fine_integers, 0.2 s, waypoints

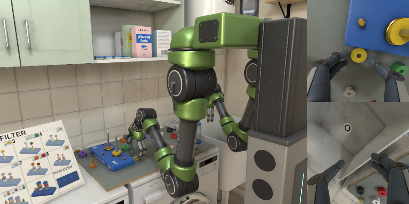R 535 -422 127, 18 -15 -97, -73 64 -24, 62, tips 0 -40 146, 12 39 147, -12 39 147. L 514 168 48, 8 1 -100, 99 12 8, 45, tips 0 32 146, 12 -30 147, -12 -31 147. Base. Camera -416 737 546, 79 -58 -21, -60 -80 -3
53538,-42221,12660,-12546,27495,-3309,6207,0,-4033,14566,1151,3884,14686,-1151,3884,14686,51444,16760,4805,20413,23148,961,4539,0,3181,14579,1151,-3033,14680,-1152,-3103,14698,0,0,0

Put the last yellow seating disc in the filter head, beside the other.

53555,-42221,12650,-12541,27488,-3301,6269,0,-4088,14573,1151,3921,14689,-1152,3921,14689,51614,16674,4544,20481,23216,750,4166,0,2981,14579,1152,-2833,14680,-1151,-2803,14698,-8,-3,2
